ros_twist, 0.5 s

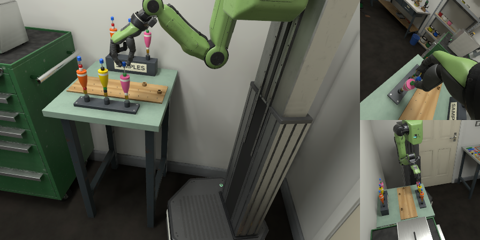R 431 -158 196, -1 0 -100, 100 -1 -1, 13, tips 15 33 124, 24 61 125, 6 60 125, -10 42 59. Base. Camera 360 676 548, -14 -80 -59, -99 13 7

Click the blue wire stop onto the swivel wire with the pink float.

twist: {linear: {x: -0.001, y: -0.007, z: 0.034}, angular: {x: 0.01, y: -0.01, z: -0.07}}
gripper: {position: 0.030}
thumb: {thumb_x: 0.000, thumb_y: -0.014, thumb_z: 0.000}
index: {index_x: 0.000, index_y: 0.012, index_z: 0.000}
middle: {middle_x: 0.000, middle_y: 0.014, middle_z: 0.000}
ring: {ring_x: 0.000, ring_y: -0.002, ring_z: 0.013}
cmd_vel: {linear: {x: 0.000, y: 0.000}, angular: {z: 0.000}}
